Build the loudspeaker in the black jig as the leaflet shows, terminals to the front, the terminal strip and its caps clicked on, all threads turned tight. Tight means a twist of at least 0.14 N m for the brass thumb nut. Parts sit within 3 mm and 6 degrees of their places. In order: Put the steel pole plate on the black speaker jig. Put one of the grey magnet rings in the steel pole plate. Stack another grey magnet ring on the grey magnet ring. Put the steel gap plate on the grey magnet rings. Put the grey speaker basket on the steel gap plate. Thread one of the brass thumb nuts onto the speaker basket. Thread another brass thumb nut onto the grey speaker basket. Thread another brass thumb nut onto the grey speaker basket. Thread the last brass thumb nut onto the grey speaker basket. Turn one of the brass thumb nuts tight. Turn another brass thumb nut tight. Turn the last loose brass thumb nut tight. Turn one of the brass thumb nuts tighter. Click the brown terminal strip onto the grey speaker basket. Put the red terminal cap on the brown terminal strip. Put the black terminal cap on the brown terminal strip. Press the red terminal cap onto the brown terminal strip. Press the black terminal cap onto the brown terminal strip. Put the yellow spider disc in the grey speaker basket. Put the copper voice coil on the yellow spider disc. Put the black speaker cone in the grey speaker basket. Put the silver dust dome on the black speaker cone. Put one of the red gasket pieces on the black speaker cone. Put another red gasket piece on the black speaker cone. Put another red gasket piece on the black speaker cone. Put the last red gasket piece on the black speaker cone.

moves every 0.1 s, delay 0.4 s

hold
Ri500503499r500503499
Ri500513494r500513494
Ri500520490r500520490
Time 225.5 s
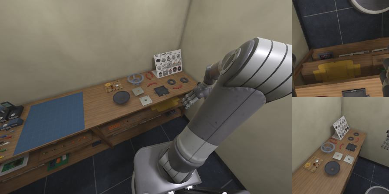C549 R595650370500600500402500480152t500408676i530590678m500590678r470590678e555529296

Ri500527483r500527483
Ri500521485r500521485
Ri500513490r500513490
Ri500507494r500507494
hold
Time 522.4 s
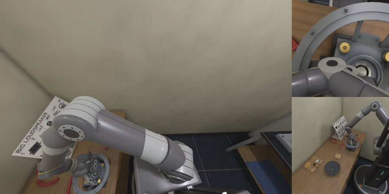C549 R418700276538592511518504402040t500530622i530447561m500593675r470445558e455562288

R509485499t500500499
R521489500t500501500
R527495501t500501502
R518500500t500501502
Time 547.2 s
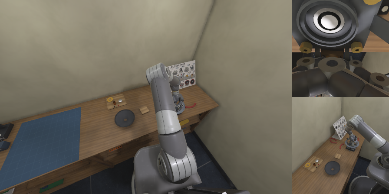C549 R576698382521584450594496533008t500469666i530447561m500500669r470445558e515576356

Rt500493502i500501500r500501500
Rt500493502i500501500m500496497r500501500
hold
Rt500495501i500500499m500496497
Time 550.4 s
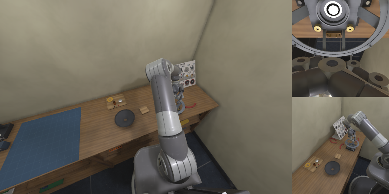C549 R573676390521584450594496533013t500459669i530446561m500496667r470445558e514568351

Rt500526495m500517507
Rt500526493m500517506
Rt500525491m500518505
Rt500524489m500518504
Rt500523487m500519503
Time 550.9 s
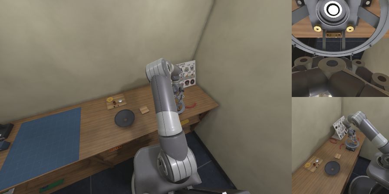C549 R573676390521584450594496533015t500475669i530446561m500513676r470445558e514568351

Rt500522485m500519502
Rt500520484m500519501
Rt500519482m500519500
Rt500515484m500519499
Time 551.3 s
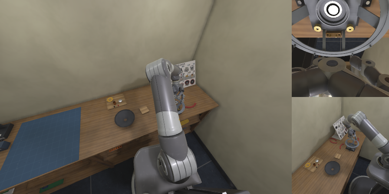C549 R573676390521584450594496533008t500504657i530446561m500536682r470445558e514568351

R499499499501500501500t500509487m500519498
R491495495505501506500t500504491m500519497
R482491491511501512500t500501494m500518496
R475488487517501518500t500500495m500514497e509456465
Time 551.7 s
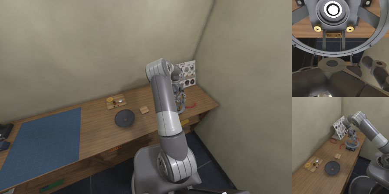C549 R573676390521584450594496533010t500527638i530446561m500560683r470445558e514568351

R471487485519502521500t500500495m500509498e514453459
R474488487517502518500t500500497e518461462
R481491490513502514500t500500498
R489495494508501509500t500499497
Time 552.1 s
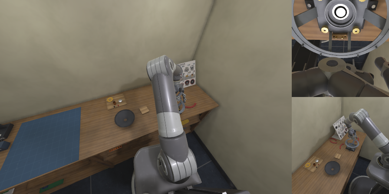C549 R567673387510591460594504532026t500531629i530446561m500580680r470445558e517555342

Rt500499497
Rt500500499
Rt500501501
R500501500t500501501
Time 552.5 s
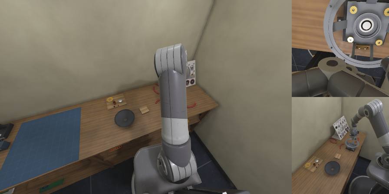C549 R556669383486597482592519533032t500530625i530446561m500586679r470445558e523542329

R500510500t500499498
R499522500t500499498
R499528495t500499500
R498529489t500500502
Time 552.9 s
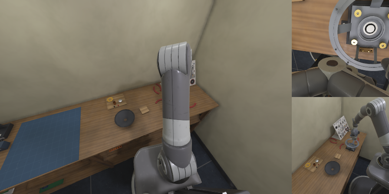C549 R556669383485597483592520533033t500530623i530446561m500586679r470445558e523542329

R496525485t500501501
R496520483t500500499
R496516483
R497513485t500500499
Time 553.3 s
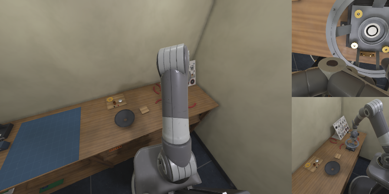C549 R556678381485597483592521533034t500529622i530446561m500586679r470445558e523546333

R498508491500500500500t500500502
R499503496t500501502
Rt500500499
hold
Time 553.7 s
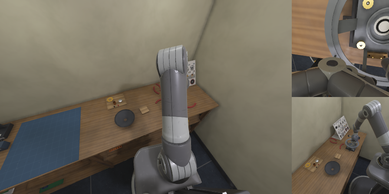C549 R554687374485597483592520533033t500530622i530446561m500586679r470445558e523547334

Rt500500499
Rt500500502
Rt500500502
R499502502t500500499
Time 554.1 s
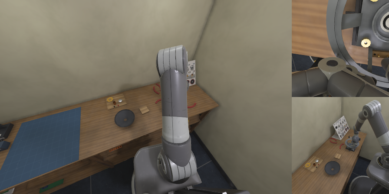C549 R553689372485597483592520533033t500530622i530446561m500586679r470445558e523547334

R498505504500501500500t500499498
R498505503t500500499
R499504501t500500502
R500503500t500501502m500499500
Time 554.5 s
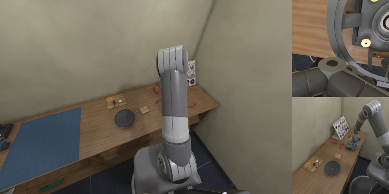C549 R553689373485597483592520533033t500530624i530446561m500586679r470445558e523547335

R500504500t500500499m500498500
R500504500t500499498
R500504499t500499500m500498500
R500503498t500500502
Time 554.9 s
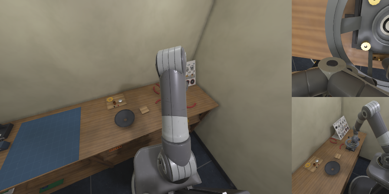C549 R553690374485597483593520532034t500530623i530446561m500587678r470445558e522548336

R500503498t500501501m500498501
R500503497t500500499m500499502
R500503497m500497503
R501502497t500500499
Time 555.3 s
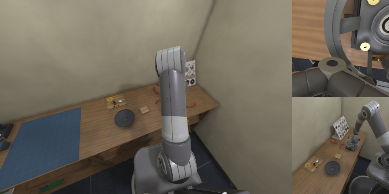C549 R553691374486598484593518532034t500529622i530446561m500586677r470445558e522548336

R501502497t500501502
R500499497t500501502m500498501
R500496498t500500499m500499500
Rt500499498m500500499
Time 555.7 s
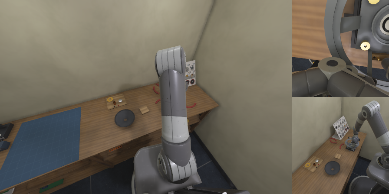C549 R553691373487598484593518533033t500530622i530446561m500586679r470445558e522547335

R500498500t500499500
Rt500500502m500502499
Rt500501501
Rt500500499
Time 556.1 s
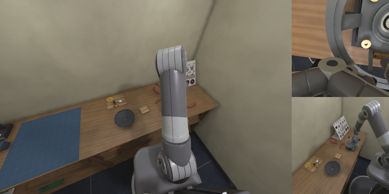C549 R553689372485598484592520533030t500530623i530446561m500584680r470445558e523547334

hold
Rt500499500
R500502500t500500502
R500504500t500501501
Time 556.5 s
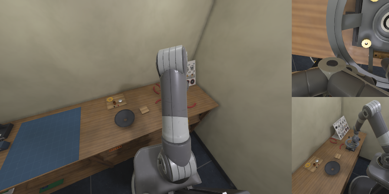C549 R553689372484597483592520533032t500530624i530446561m500586678r470445558e523547335

R500504501t500500499
R500503500
R501504500t500500499
R501505500t500500502
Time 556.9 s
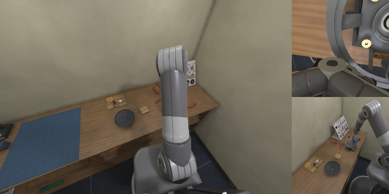C549 R553690372484597483592521532033t500530624i530446561m500586678r470445558e523547335

R500506500t500501501
R500507500t500500499m500503499
R500507500m500505498
R500508500t500499500m500507498
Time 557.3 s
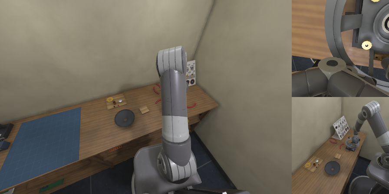C549 R553691373484597483592520532032t500529622i530446561m500585679r470445558e523548336

R500509499t500500502m500508497
R501510499t500501502m500510497
R501511500t500500499
R502512500m500508498
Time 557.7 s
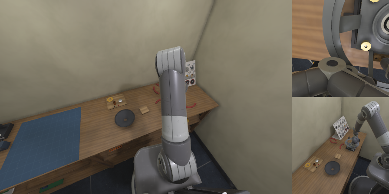C549 R553693373487598484593518532032t500530622i530446561m500585678r470445558e522548337

R502512500t500500499m500507498
Rt500500502m500507498
R502506500t500501502
R502499500t500500499m500506499
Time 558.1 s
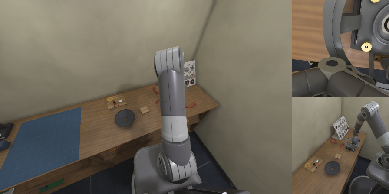C549 R553693373489598485593515532031t500530623i530446561m500585678r470445558e521549337

R502493500
R502489499t500500499m500507498
R501489500t500500502m500509497
R500492500t500500502m500506498
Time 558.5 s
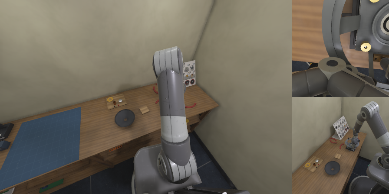C549 R553693373490598485593515532030t500530624i530446561m500584678r470445558e521548336

Rt500499499m500498500
R500499500t500499498m500495501
Rt500500499m500495501
Rt500501502m500498501
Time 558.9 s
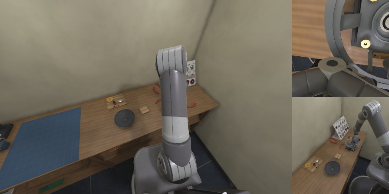C549 R553689373485598484593520532038t500530623i530446561m500592677r470445558e523546334

Rt500501502
Rt500500499
R500500501t500499498
R501495506t500499500
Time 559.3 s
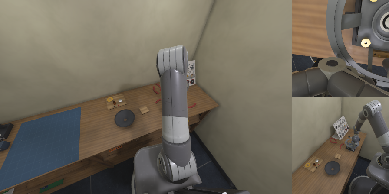C549 R553689373484597483592520532034t500529622i530446561m500587678r470445558e523546334

R503488512t500500502
R505483517t500501501
R505481518t500500499
R504476516
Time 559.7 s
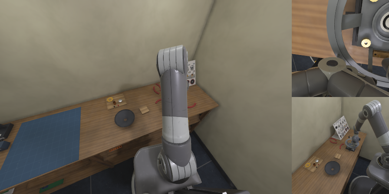C549 R553688374484597483592521532034t500529622i530446561m500587678r470445558e523546334

R503471512t500500499
R502471507t500501502
R500477503t500501502
R500487501t500500499
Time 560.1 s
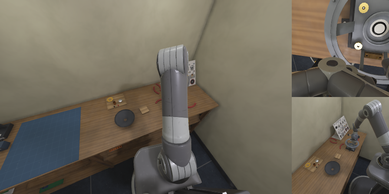C549 R555681380484597483592520533033t500530623i530446561m500587678r470445558e523545333

R500495500t500499498
Rt500499500
Rt500500502
Rt500501501
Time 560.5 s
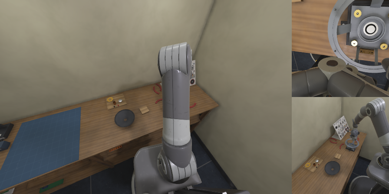C549 R556669383484597483592520532033t500531624i530446561m500587678r470445558e524542328

Rt500500499
Rt500492513
Rt500485526
Rt500484526
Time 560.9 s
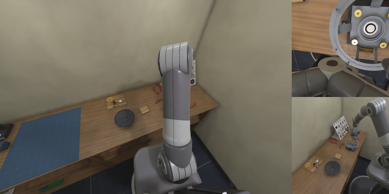C549 R556669383484597483592520532033t500530624i530446561m500587678r470445558e524542328

Rt500482523
Rt500484514
Rt500485509
Rt500485507
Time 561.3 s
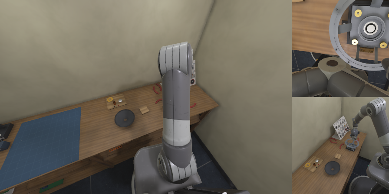C549 R556669383484597483592520532046t500517647i530446561m500587678r470445558e524542328

Rt500485506
Rt500484505
Rt500484505
Rt500483504
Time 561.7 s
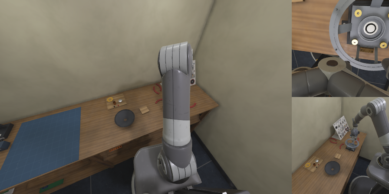C549 R556669383484597483592520532062t500501659i530446561m500587678r470445558e524542328

Rt500483504
Rt500484503
Rm500496500
Rm500481505
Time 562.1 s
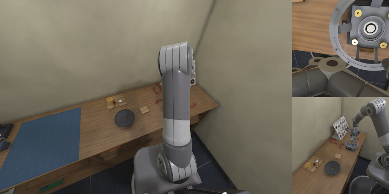C549 R556669383484597483592520532081t500482665i530446561m500587678r470445558e524542328

Rm500481505
Rm500481504
Rm500481502
Rm500481501
